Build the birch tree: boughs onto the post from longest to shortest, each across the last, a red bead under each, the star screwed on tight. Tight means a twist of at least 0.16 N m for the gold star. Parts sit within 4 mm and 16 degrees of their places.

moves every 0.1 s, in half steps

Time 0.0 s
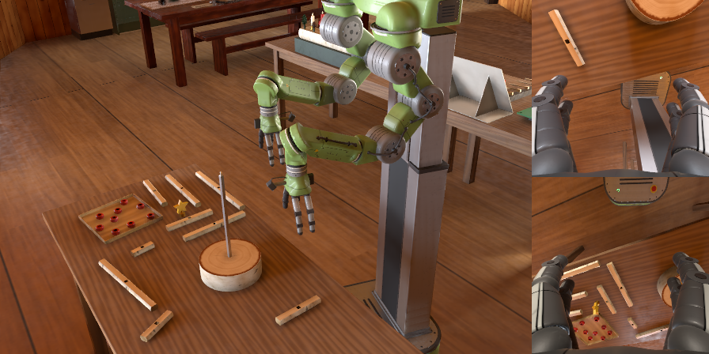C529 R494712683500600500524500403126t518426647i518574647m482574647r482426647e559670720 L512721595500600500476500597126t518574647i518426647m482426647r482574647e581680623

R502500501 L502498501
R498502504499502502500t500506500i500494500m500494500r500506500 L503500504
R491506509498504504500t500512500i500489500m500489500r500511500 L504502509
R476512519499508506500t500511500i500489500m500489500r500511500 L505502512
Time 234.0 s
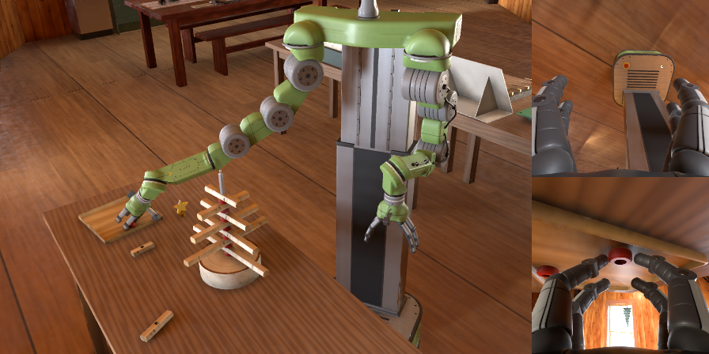C529 R357771679442577528456500410029t518479646i518524647m482521647r482478647e464694675 L586756605500600500412500548126t518574647i518426647m482426647r482574647e631710666

Ri500495500r500503500
Rt500503499i500493498m500493498r500507498
Rt500509497i500485495m500486495r500514495
Rt500512496i500482494m500483494r500516494
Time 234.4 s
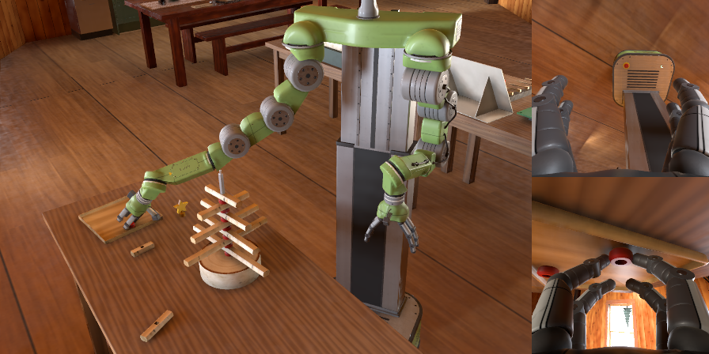C529 R357771680442577528456500410025t518481646i518522646m482512644r482488644e464694675 L586756605500600500412500548126t518574647i518426647m482426647r482574647e631710666

Rt500510496i500485495m500490496r500510496
R502488501t500508498i500487497m500498500r500502500
R504474500t500506499i500491498m500504502r500497502
R510452494499498502500t500503499i500494499m500507503r500493503
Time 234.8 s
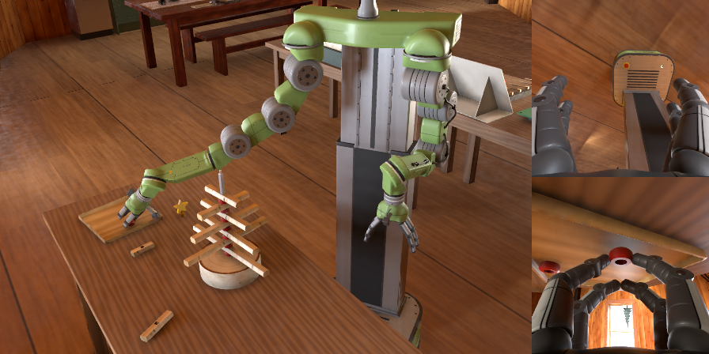C529 R358768680442577528456500410025t518481647i518522647m482508643r482492643e465695676 L586756605500600500412500548126t518574647i518426647m482426647r482574647e631710666

R524436485500496500500i500495499
R540424472500492500500t500503499i500496499m500505502r500494502
R556418460500488500500t500502499i500497499m500504501r500496501
R563420454500488500500i500498499m500504501r500497501
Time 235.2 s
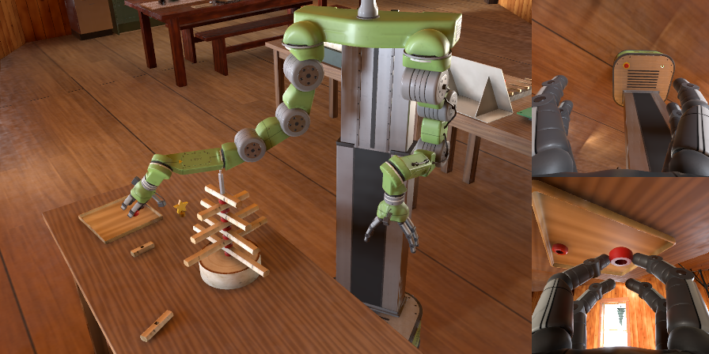C529 R367753673440577524463499407026t518480646i518522647m482515645r482485645e477699676 L586756605500600500412500548126t518574647i518426647m482426647r482574647e631710666

R563418454502488501500t500501500r500497501
R563418454502486501500t500502500e556496498 Le500502500
R563418454500486500500t500504499i500495499m500498499r500501499
R562418452500486500500r500502499
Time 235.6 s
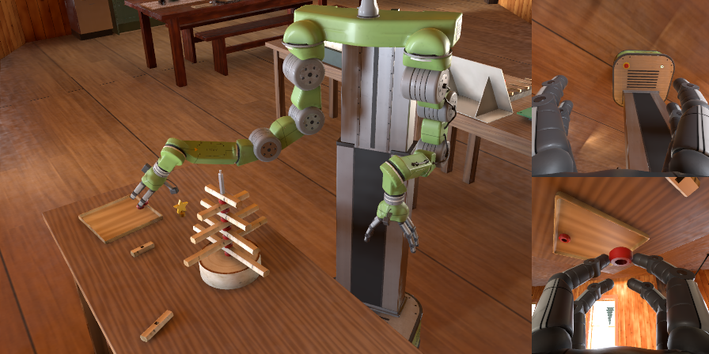C529 R379736663438576518472499404026t518481647i518522647m482516645r482484645e490700676 L586756605500600500412500548126t518574647i518426647m482426647r482574647e631710665

R564418453501488498500m500498500
R564418453501488498500t500503499
R564418453500486500500m500501500
R563418454500486500500t500502499i500496499m500501500r500499500
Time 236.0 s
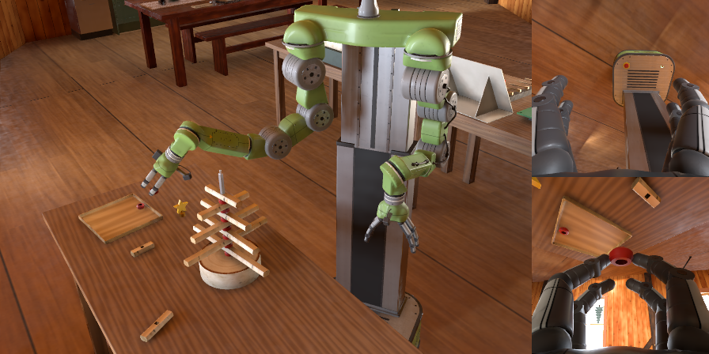C529 R392720653436576512481500402026t518481646i518522647m482515645r482485645e498698675 L586756605500600500412500548126t518574647i518426647m482426647r482574647e631710665

R563418454500488500500t500502500r500499501
R561420453501488498500i500497500m500501501r500498501
R564420453501486498500t500503499i500496499m500500501r500500501e520468493 Le500502500
R564420453499486497500
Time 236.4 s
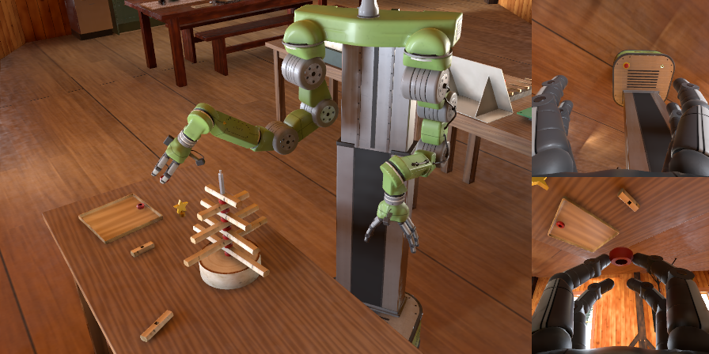C529 R405704643435576506491500400026t518481647i518523647m482516646r482484646e503693675 L586756605500600500412500548126t518574647i518426647m482426647r482574647e631710665

R565420451498486499500t500502499m500501500r500500499e509480487
R568422450500486500500i500497500r500499500e501494480 Le500498500
R569428448501486498500t500501500e498494474
R571432447501486498500i500498500m500501500e501488473
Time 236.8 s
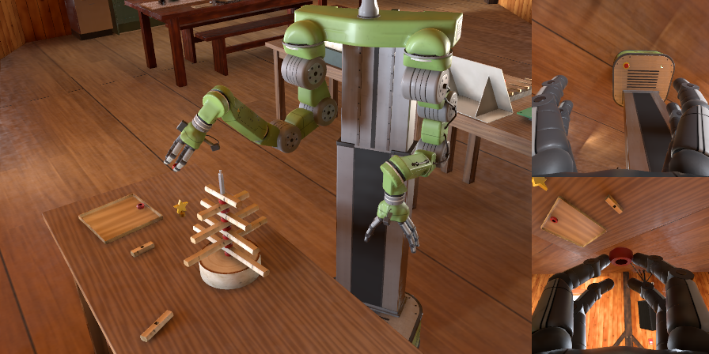C529 R419688633435576499501500400026t518480647i518523647m482517646r482483646e505691671 L586756605500600500412500548126t518574647i518426647m482426647r482574647e631710665

R576438443501486498500e504486471
R580444441500486500500i500498499m500501500r500499500e511484472
R581452439500486500500e512484470
R583462438500486500500e515486472
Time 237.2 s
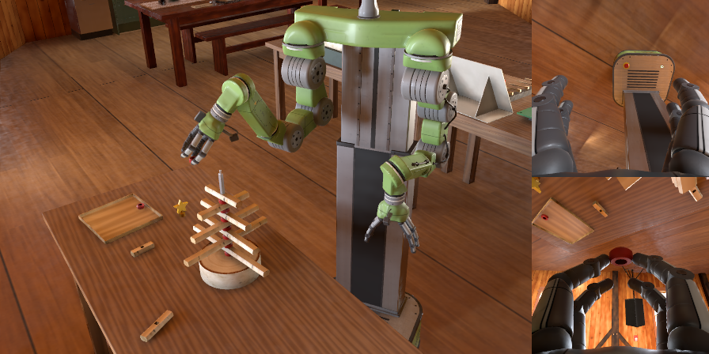C529 R435678621435576493511500401027t518480647i518523647m482518646r482482646e507688666 L586756605500600500412500548126t518574647i518426647m482426647r482574647e631711665

R584472436499486497500e520488475
R577484441499486497500e523490483
R565494451501488498500e522492489
R548500466500492500500i500497499m500499500r500501500e517496493
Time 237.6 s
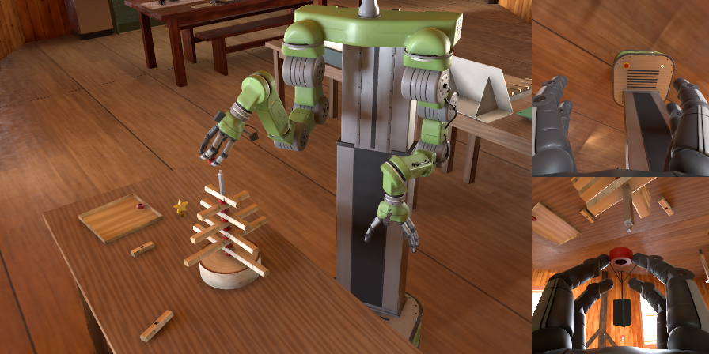C529 R450675609437576487520500402027t518480647i518523647m482518646r482482646e512686662 L586756605500600500412500548126t518574647i518426647m482426647r482574647e631710666

R529502479e513498498
R514502491
hold
Rr500499500
Rm500501500
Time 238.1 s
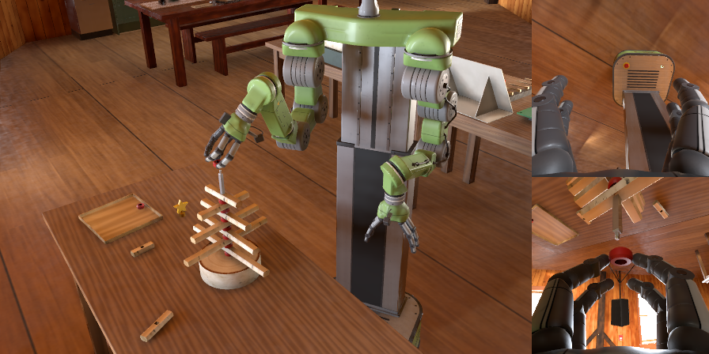C529 R453675607437576486520500402026t518480647i518522647m482517646r482483646e514686662 L586756605500600500412500548126t518574647i518426647m482426647r482574647e631710666

hold
R502498501500498500500i500498499
R503502504
R503508506500500500500i500498500m500499500r500501500
R505516507t500503499i500497500m500498500r500502500
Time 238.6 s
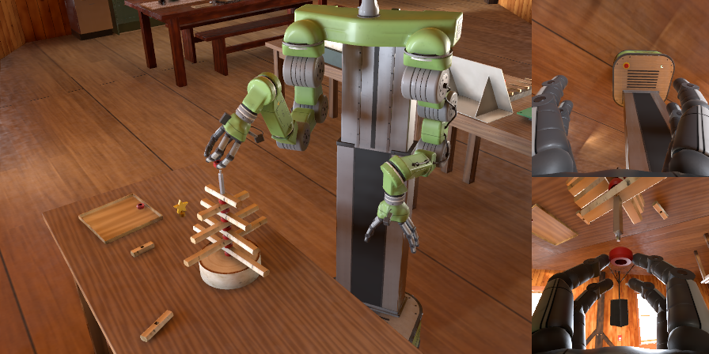C529 R453676607437576486521500402027t518480647i518523647m482518646r482482646e514686662 L586756605500600500412500548126t518574647i518426647m482426647r482574647e631710666

R504522505t500504499i500496500
R503524504t500503499i500496499
R503526504
R501522503t500501499i500497499m500501500r500499500
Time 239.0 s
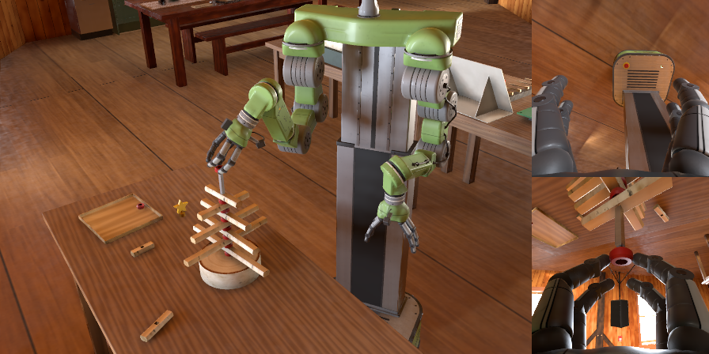C529 R453681608437576486521500402026t518481647i518523647m482516646r482484646e515690664 L586756605500600500412500548126t518574647i518426647m482426647r482574647e631710666

R502518501
R502512501
R502506501t500502500
Rt500504500i500496499m500498500r500502500
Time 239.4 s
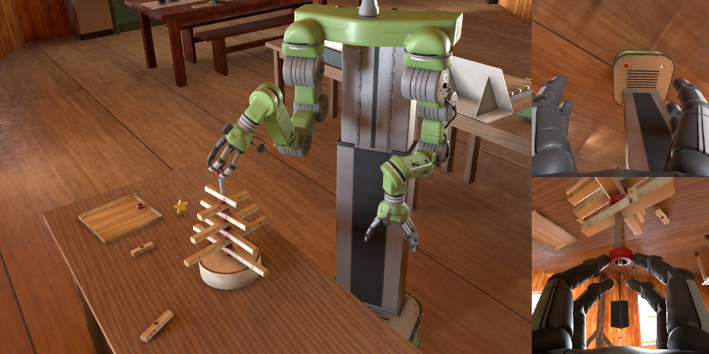C529 R454684608437576486521500402026t518480646i518522647m482517646r482483646e515692665 L586756605500600500412500548126t518574647i518426647m482426647r482574647e631710666

Rt500505499i500495498m500497499r500503499
Rt500504499i500495499m500498499r500502499
Rt500503499i500496499m500500499r500500499
R499500502t500502499i500497499m500502500r500498500
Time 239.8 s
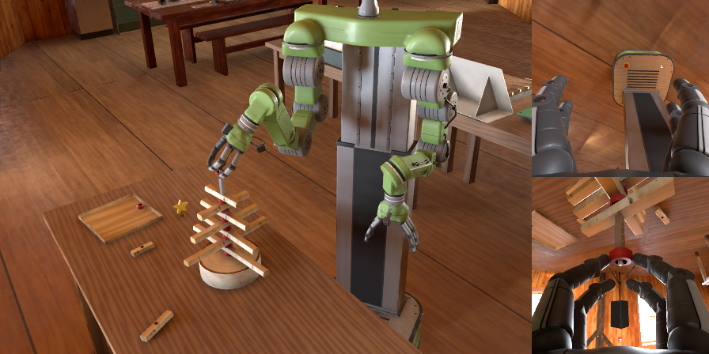C529 R454684608437576486521500402026t518481647i518522647m482515645r482485645e515692665 L586756605500600500412500548126t518574647i518426647m482426647r482574647e631710666

R499508502i500498499m500502501r500498501
R502518501t500501499m500502501r500498501
R502536501i500498500
R501550503t500502500i500497500
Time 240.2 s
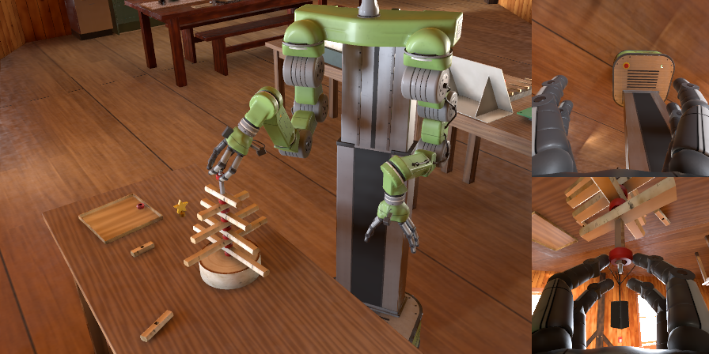C529 R454688608437576486521500402027t518480646i518523647m482517646r482483646e515695666 L586756605500600500412500548126t518574647i518426647m482426647r482574647e631710666

R499554502t500504499i500495499m500497499r500503499
R501548503t500505499i500494498
R502536501t500504499
R502524501501500498500t500503499i500496499m500500501r500500501
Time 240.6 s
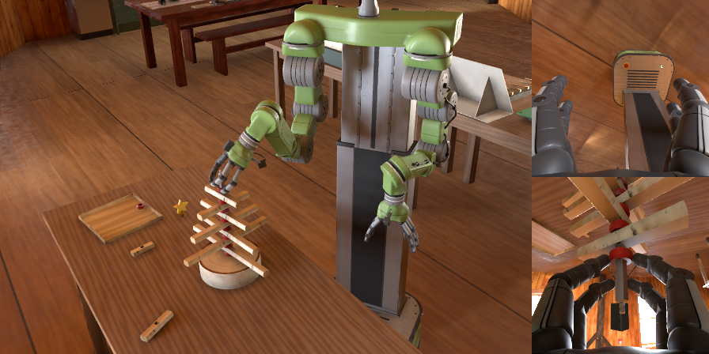C529 R453698608437576486521500402025t518481647i518522647m482514645r482485645e517702669 L586756605500600500412500548126t518574647i518426647m482426647r482574647e631710666

Ri500497500m500502501r500498501
Rt500502500
Rr500498500
Ri500497499m500501500
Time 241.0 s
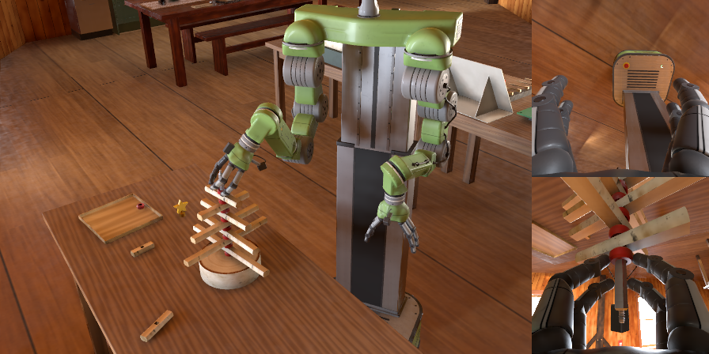C529 R453699608437577487521500402026t518480647i518523647m482516646r482484646e517702669 L586756605500600500412500548126t518574647i518426647m482426647r482574647e631710666

Rt500501499m500501500
hold
R501500503t500501500i500499500
Rt500501500i500500501m500499500
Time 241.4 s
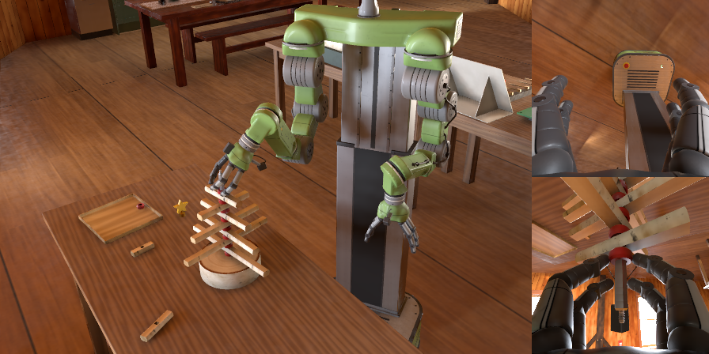C529 R453699608437577487521500402027t518480647i518522647m482517646r482483646e517702669 L586756605500600500412500548126t518574647i518426647m482426647r482574647e631710666

Rt500499500i500501500m500501500r500499500
R500500500t500498500i500502500m500502500r500498500
Rt500497500i500503499m500503500r500497500
Rt500497500i500503500m500504500r500496500
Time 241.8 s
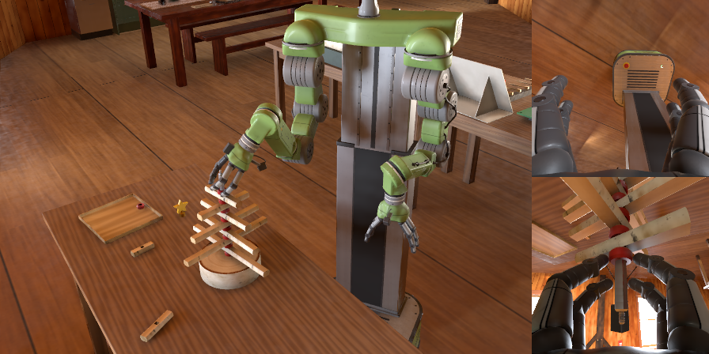C529 R453700608437577487521500402031t518478647i518524647m482518646r482481646e517702669 L586756605500600500412500548126t518574647i518426647m482426647r482574647e631710666

Rt500494499i500506499m500509500r500492500
Rt500495500i500503500
Ri500501500
Rt500499500i500499500
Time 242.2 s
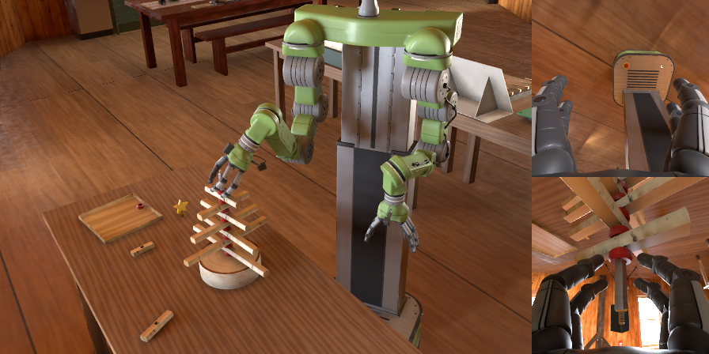C529 R453700608437577487521500402040t518472647i518529647m482526646r482474646e517702669 L586756605500600500412500548126t518574647i518426647m482426647r482574647e631710666

R505498503
R514494503
R530486507
R548478512r500499500
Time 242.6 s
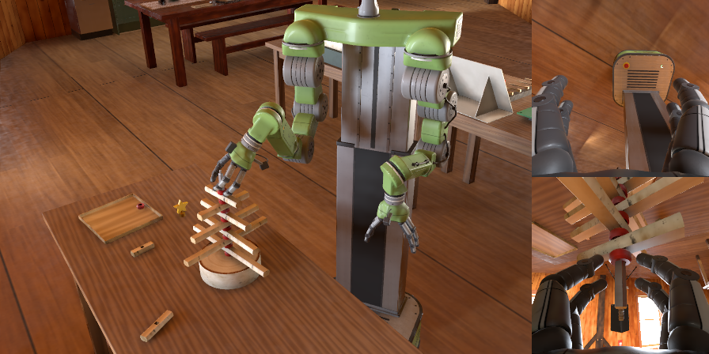C529 R456698608437577487521500402040t518472647i518528647m482527646r482473646e518702670 L586756605500600500412500548126t518574647i518426647m482426647r482574647e631710666

R560462514
R565444514
R552432512
R528430506
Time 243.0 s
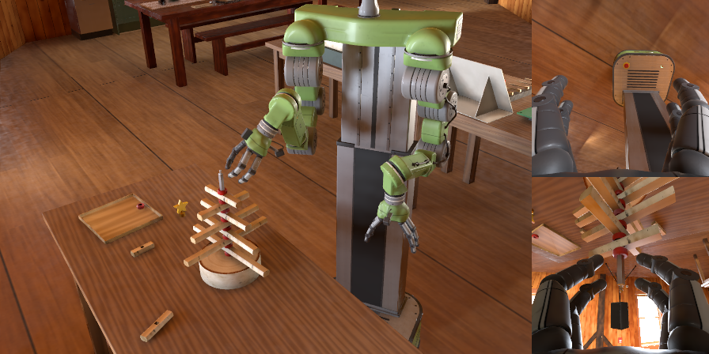C529 R468688611437576486521500402040t518472647i518528647m482527646r482473646e521695672 L586756605500600500412500548126t518574647i518426647m482426647r482574647e631710666

R508440502
R500458500e498472483
R499476502
hold
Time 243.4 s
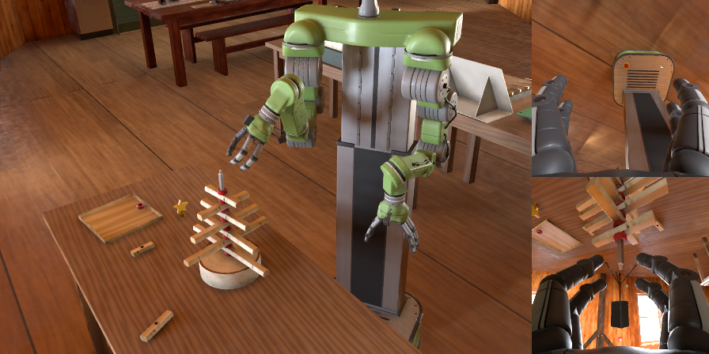C529 R469679611437577487521500402040t518472647i518528647m482527646r482472646e521688670 L586756605500600500412500548126t518574647i518426647m482426647r482574647e631710666

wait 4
R499500502
hold
hold
hold
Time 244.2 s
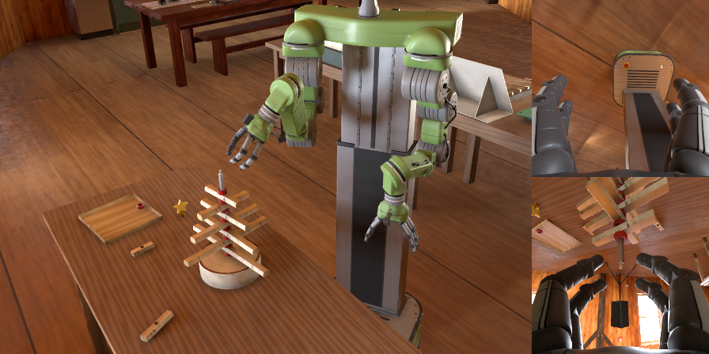C529 R469679611437577487521500402040t518472647i518528647m482527646r482472646e521688670 L586756605500600500412500548126t518574647i518426647m482426647r482574647e631710666

B502501502
B509503510
B520506521
B530510532
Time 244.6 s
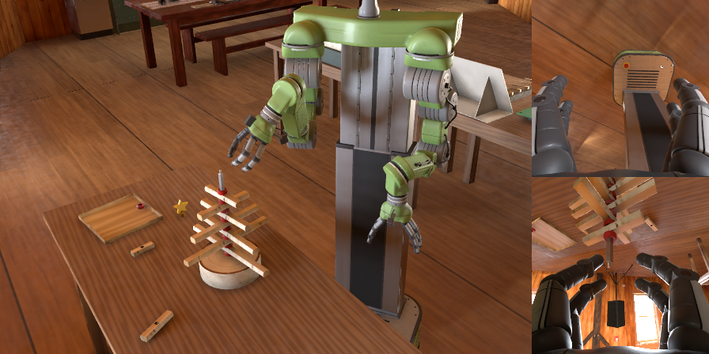C529 R471678604438577483525499403040t518472647i518528647m482527646r482472646e521688665 L588756602500600499410500544126t518574647i518426647m482426647r482574647e631710663

B540513541
B547516550
B554519557
B557521562
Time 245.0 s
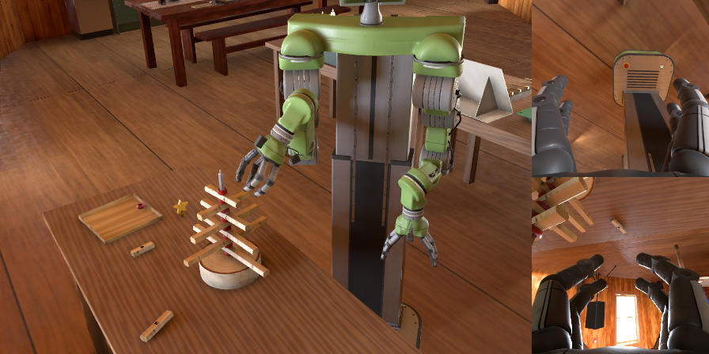C529 R480679566441577475539500408040t518472647i518528647m482527646r482472646e521688638 L596756582500600500405500531126t518574647i518426647m482426647r482574647e630710651

B560522564
B560522565
B559522563
B556521560
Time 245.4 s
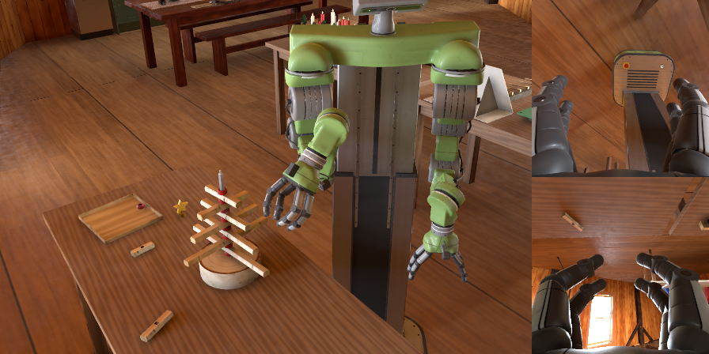C529 R501679524447577465555500416040t518472647i518528647m482527646r482472646e527688602 L612756561500600500401500513126t518574647i518426647m482426647r482574647e632710635

B551518554
B544515547
B536512539
B526509529
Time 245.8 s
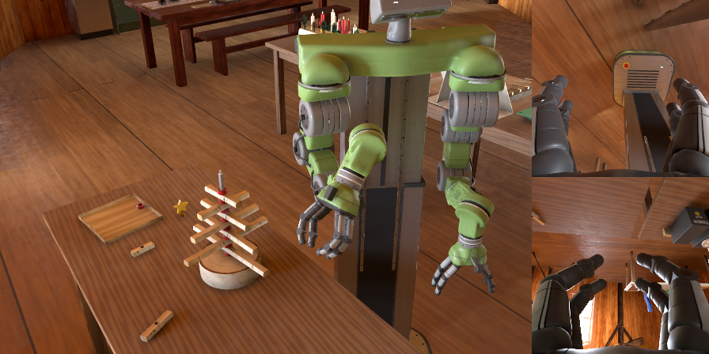C529 R520679496451577458565500424040t518472647i518528647m482527646r482472646e536688576 L625757547500600500400500500126t518574647i518426647m482426647r482574647e635710624

R498498508 B516505517
hold
hold
hold
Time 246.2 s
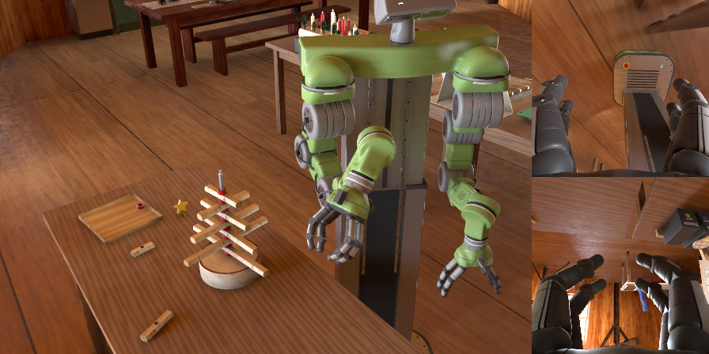C529 R522679494452577457567500425040t518472647i518528647m482527646r482472646e538688570 L627756546500600500400500498126t518574647i518426647m482426647r482574647e636710621

hold
hold
hold
hold
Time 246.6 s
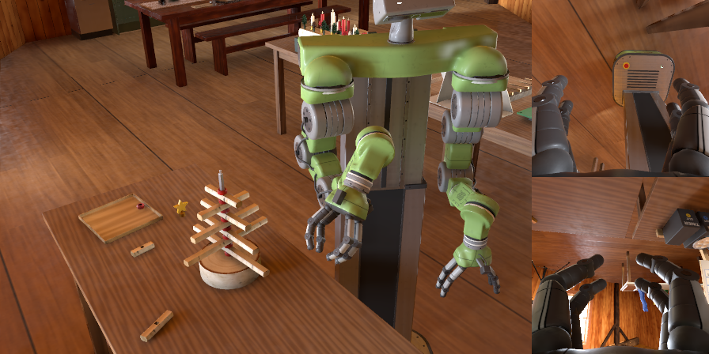C529 R522679493452577457567500425040t518472647i518528647m482527646r482472646e538688570 L627756546500600500400500498126t518574647i518426647m482426647r482574647e636710621

hold
hold
R491506504
R479514505501500498500
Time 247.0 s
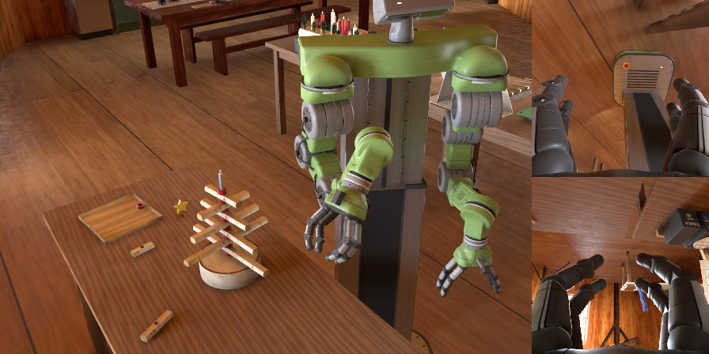C529 R521680494452577457567500425040t518472647i518528647m482527646r482472646e538688570 L627756546500600500400500498126t518574647i518426647m482426647r482574647e636710621

R460528508
R441538513504498497500
R422550522504498497500e477536535
R410558524505498496500e478536541 Le500500500
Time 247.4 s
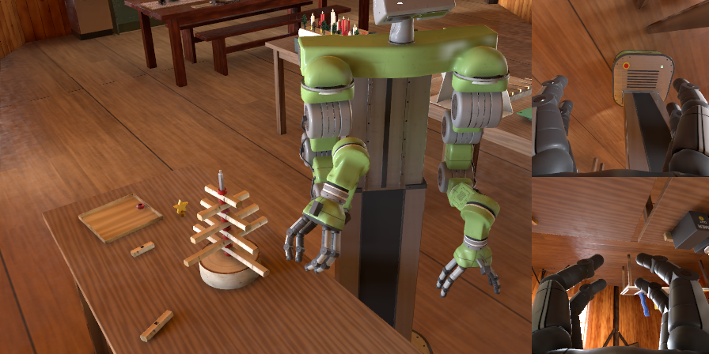C529 R508689496455579458568500426040t518472647i518528647m482527646r482472646e534695573 L627756546500600500400500498126t518574647i518426647m482426647r482574647e636710621

R406562527505498496500
R407560525505498496500
R407562525505498496500
R407562525505496496500
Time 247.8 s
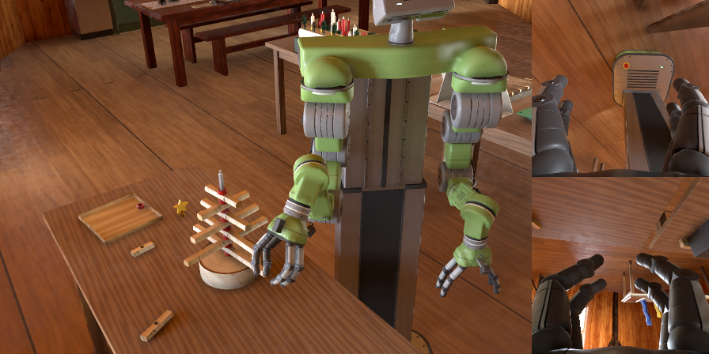C529 R489702502459582460569500428040t518472647i518528647m482527646r482472646e531704578 L627756546500600500400500498126t518574647i518426647m482426647r482574647e636710621

R408562528505496496500
R410562533507496495500
R410562536508496493500
R411562539508496493500
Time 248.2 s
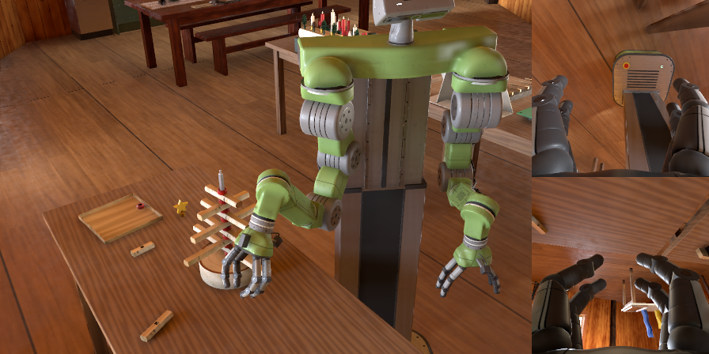C529 R470715508464586463572499430040t518472647i518528647m482527646r482472646e528709580 L627756546500600500400500498126t518574647i518426647m482426647r482574647e636710621

R412562541509496491500
R413562544511494492500
R416562546512494491500
R417562549513492489500
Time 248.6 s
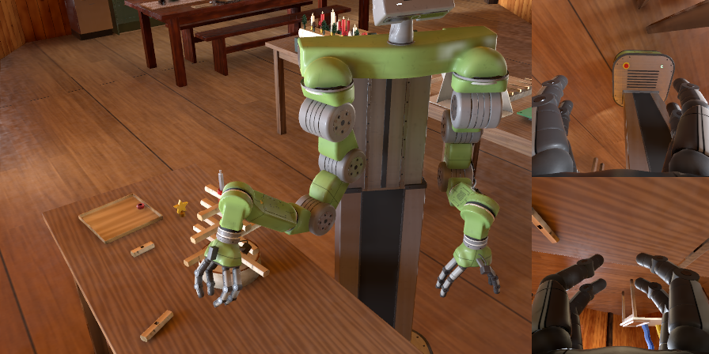C529 R452728517472591468575499433040t518472647i518528647m482527646r482472646e523711578 L626756546500600500400500498126t518574647i518426647m482426647r482574647e636710621

R418562551515492490500
R419562554516492491500
R424562557517492489500
R425560560518490487500
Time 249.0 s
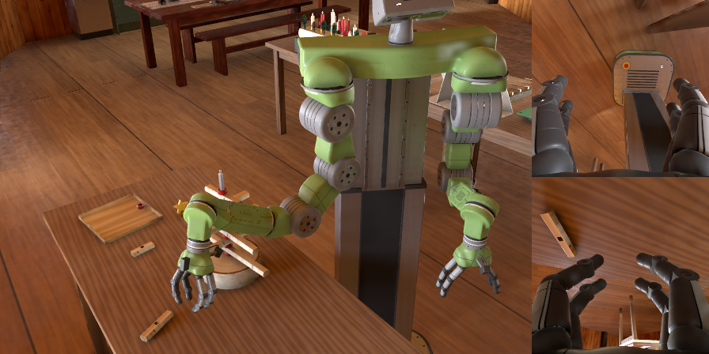C529 R436742529483596477579499438040t518472647i518528647m482527646r482472646e513709576 L626756546500600500400500498126t518574647i518426647m482426647r482574647e636710621

R427560560520490488500
R427560560520490488500
R427560560520490488500
R429558560520490488500
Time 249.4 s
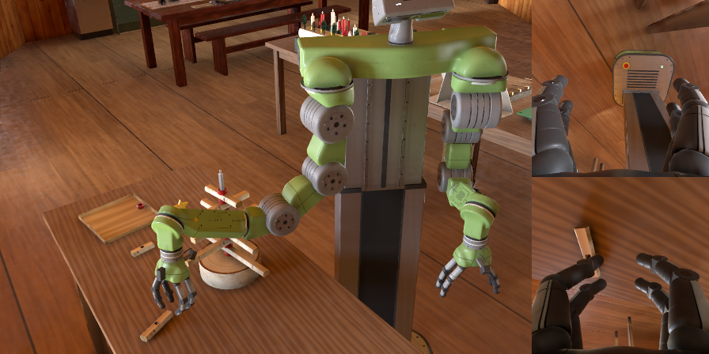C529 R421755541494599489583498445040t518472647i518528647m482527646r482472646e498706574 L626756546500600500400500498126t518574647i518426647m482426647r482574647e636710621

R437552555521490491500
R446544546517492493500
R462530532514494496500
R478516520
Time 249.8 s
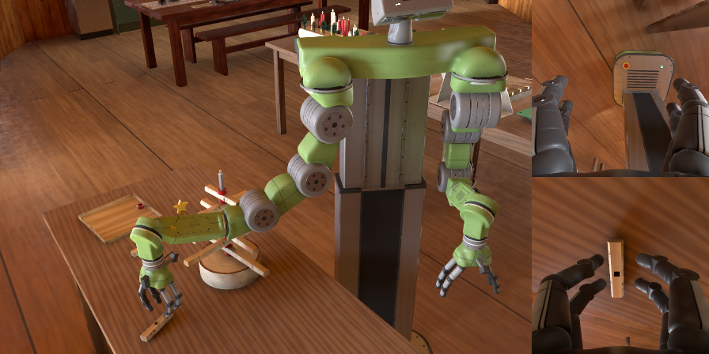C529 R411763550501600499586499449040t518472647i518528647m482527646r482472646e485700573 L626756546500600500400500498126t518574647i518426647m482426647r482574647e636710621

R491506509
R499500502502500501500
hold
hold
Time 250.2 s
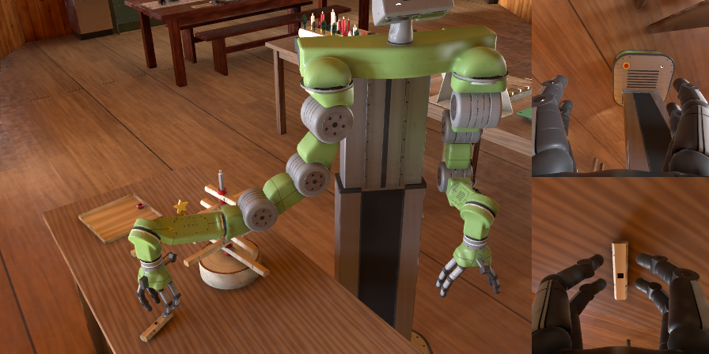C529 R410764551500600500586500449040t518472647i518528647m482527646r482472646e484700573 L626756546500600500400500498126t518574647i518426647m482426647r482574647e636710621

hold
hold
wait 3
R504510502
R504524505500502500500
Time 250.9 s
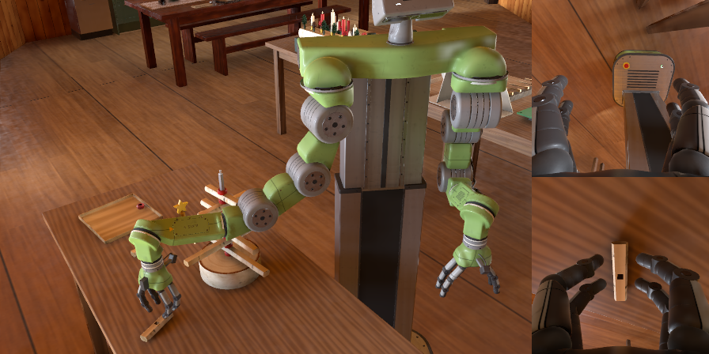C529 R410766551500600500586500449040t518472647i518528647m482527646r482472646e484700573 L626756546500600500400500498126t518574647i518426647m482426647r482574647e636710621

R504540505
R504546505499502502500
R504540502499502502500
R501526503
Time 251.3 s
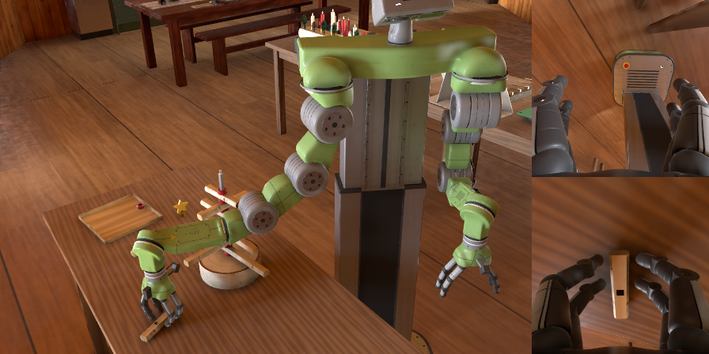C529 R410774551500600500585500448040t518472647i518528647m482527646r482472646e484702573 L626756546500600500400500498126t518574647i518426647m482426647r482574647e636710621

R502510501
hold
hold
hold
Rt500503500i500497500m500498500r500502500
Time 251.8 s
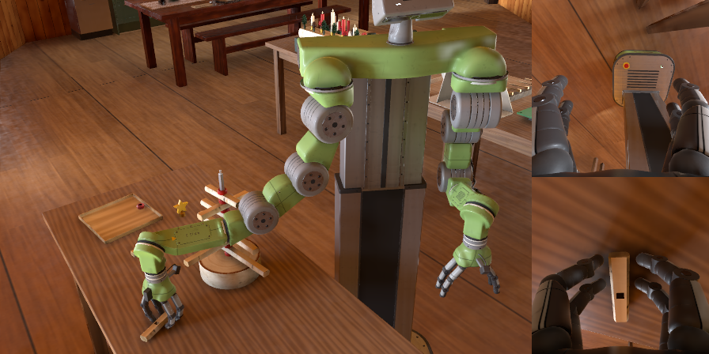C529 R411775552500600500585500447039t518472647i518528647m482527646r482472646e484702573 L626756546500600500400500498126t518574647i518426647m482426647r482574647e636710621

Rt500508500i500491500m500492500r500508500
Rt500511500i500489500m500489500r500511500
Rt500504499i500494498m500495499r500505499
Rt500511496i500483494m500484495r500516495
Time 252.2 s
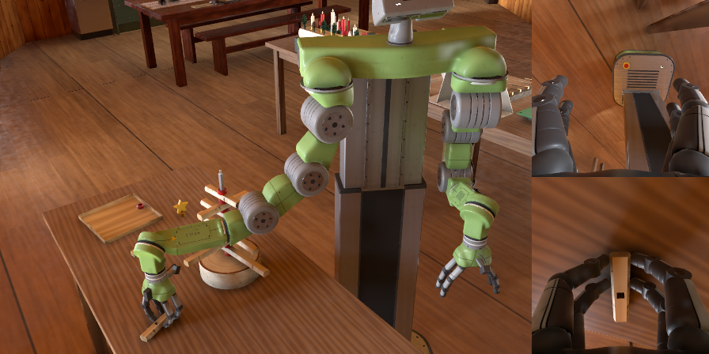C529 R410775552500600500585500447024t518480646i518520646m482520646r482480646e484702573 L626756546500600500400500498126t518574647i518426647m482426647r482574647e636710621

Rt500519492i500472487m500473488r500527488
Rt500524489i500467483m500467483r500533483
R502488501m500469484
R503474499500498500500r500532484
